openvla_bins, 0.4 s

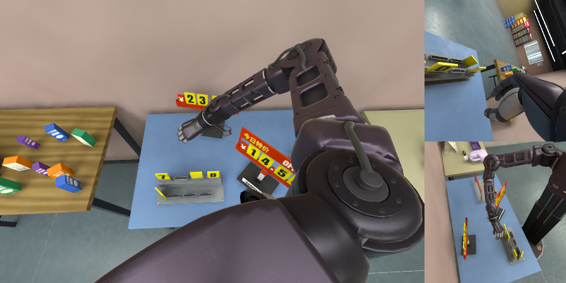R -88 -16 709, -26 19 95, -82 47 -32, 25, tips 12 21 105, 17 58 105, 3 58 105, -10 58 102, -24 61 92. Base. Camera 853, 0 -48 -88

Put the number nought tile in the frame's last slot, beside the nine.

125 149 125 130 103 76 79 128 128 128 128 128 128 128 128 128 128 128 128 128 128 128 128 128 128
